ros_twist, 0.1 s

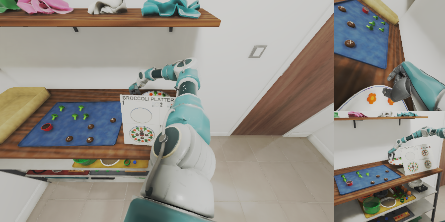R 450 -649 82, 0 -1 -100, 100 -8 0, 11, tips 15 28 125, 16 65 126, 6 43 74, -10 40 66, -21 39 59. Base. Head -76 48. Camera 70 -85 641, 16 -65 -75, -97 -24 0

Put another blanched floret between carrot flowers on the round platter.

twist: {linear: {x: 0.000, y: 0.000, z: 0.000}, angular: {x: 0.00, y: 0.00, z: 0.00}}
gripper: {position: 0.011}
thumb: {thumb_x: 0.000, thumb_y: 0.000, thumb_z: 0.000}
index: {index_x: 0.000, index_y: 0.000, index_z: 0.000}
middle: {middle_x: 0.000, middle_y: 0.000, middle_z: 0.000}
ring: {ring_x: 0.000, ring_y: 0.000, ring_z: 0.000}
little: {little_x: 0.000, little_y: 0.000, little_z: 0.000}
cmd_vel: {linear: {x: 0.224, y: 0.064}, angular: {z: -0.05}}
head: {pan: 0.00, tilt: 0.00}
